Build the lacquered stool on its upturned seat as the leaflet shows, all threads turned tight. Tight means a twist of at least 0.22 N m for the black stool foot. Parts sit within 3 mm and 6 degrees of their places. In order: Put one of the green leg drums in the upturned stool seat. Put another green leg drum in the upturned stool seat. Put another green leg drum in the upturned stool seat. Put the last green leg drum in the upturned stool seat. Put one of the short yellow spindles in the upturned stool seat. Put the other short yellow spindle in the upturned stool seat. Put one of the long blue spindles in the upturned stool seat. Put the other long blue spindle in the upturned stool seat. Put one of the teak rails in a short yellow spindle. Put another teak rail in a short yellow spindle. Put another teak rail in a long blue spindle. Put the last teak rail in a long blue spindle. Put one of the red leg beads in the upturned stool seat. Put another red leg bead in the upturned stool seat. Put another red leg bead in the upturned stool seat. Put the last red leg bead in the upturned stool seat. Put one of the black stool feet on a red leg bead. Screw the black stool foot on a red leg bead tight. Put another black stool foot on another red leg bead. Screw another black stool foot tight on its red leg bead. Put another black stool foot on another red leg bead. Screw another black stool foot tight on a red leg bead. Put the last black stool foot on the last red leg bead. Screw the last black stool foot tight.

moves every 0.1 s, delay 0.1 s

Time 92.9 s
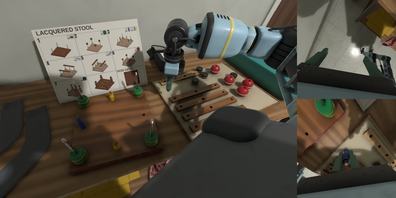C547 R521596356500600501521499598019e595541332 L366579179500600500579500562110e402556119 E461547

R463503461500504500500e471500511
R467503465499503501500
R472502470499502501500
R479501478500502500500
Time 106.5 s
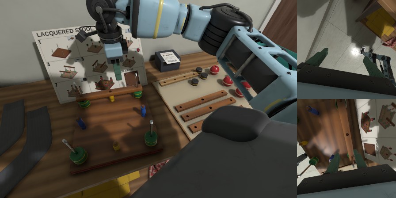C547 R478574352499600501475499597042e554534340 L365581179500600500579500562110e402557119 E461547

R552499501499497499500
R552503501
R552505501500498500500e550502493
R552506501500497500500
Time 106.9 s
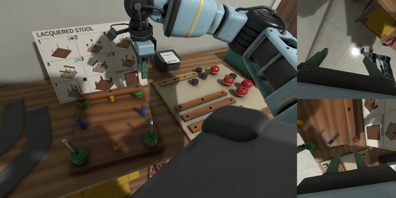C547 R498575352499600501472499596042e570535339 L365581179500600500579500562110e402557119 E461547

R552507501
R552509501499498499500
R551510501499498499500
R550510501500498500500
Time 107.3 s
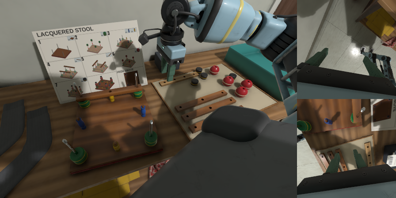C547 R523579352499600500468500595042e597538331 L365581179500600500579500562110e402557119 E461547

R551511501500498500500
R550513501500497500500
R550514501
R548518501500498499500
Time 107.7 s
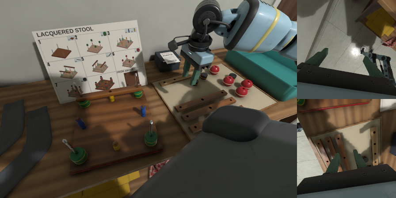C547 R545584352499600501465499594042e615541318 L365581179500600500579500562110e402557119 E461547

R543522501
R533526500499499500500
R524527500
R513522501
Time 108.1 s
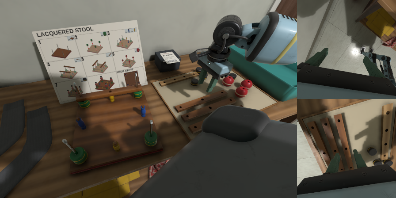C547 R559594352499600500463500593042e623541309 L365581179500600500579500562110e402557119 E461547

R505517501
R501509500
hold
hold
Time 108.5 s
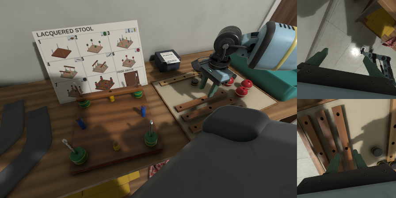C547 R562600352499600500463500593042e625542307 L365581179500600500579500562110e402557119 E461547

hold
hold
R500511500
R500522500
R500526500
